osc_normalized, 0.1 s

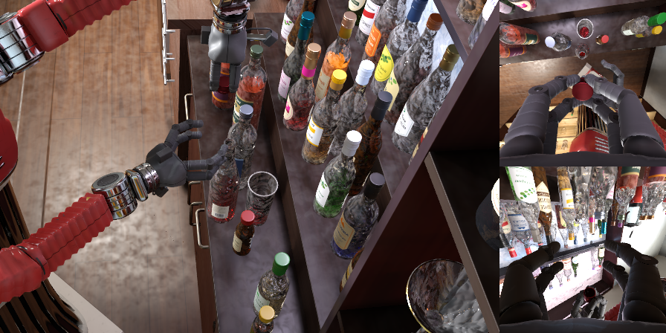R 417 398 1195, 20 98 -4, -98 20 0, 65, tips 18 -41 147, 18 40 146, -18 40 146, -18 -40 146. L 409 441 1337, 0 0 -100, 61 -80 0, 6, tips 20 10 145, 18 -12 145, -18 -4 143, -18 5 144. Camera 886 -250 2188, -29 53 -80, 79 60 11

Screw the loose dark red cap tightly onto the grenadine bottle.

[0.005, 0.004, 0.004, 0.000, 0.000, 0.000, -0.04, 0.000, 0.000, 0.000, 0.000, 0.000, 0.000, 0.000, 0.000, 0.000, 0.000, 0.000, 0.000, 0.000, 0.000, 0.000, 0.000, 0.000, 0.000, 1.00, -0.006, 0.002, -0.001, 0.000, -0.006, 0.000, 0.000, -0.006, 0.000, 0.000, 0.006, 0.000]
